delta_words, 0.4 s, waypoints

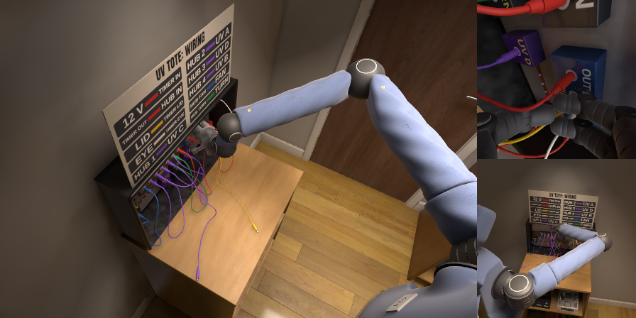R -90 951 839, -38 61 69, -39 -79 48, 0, tips 0 -13 159, 15 5 158, -15 4 160. Base. Camera 1132, 5 79 61, 100 -7 0

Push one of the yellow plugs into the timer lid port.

R left 4 up 6 near 3 tipnear 1 tipleft 16t500509495i500498499m500494496 B500500501
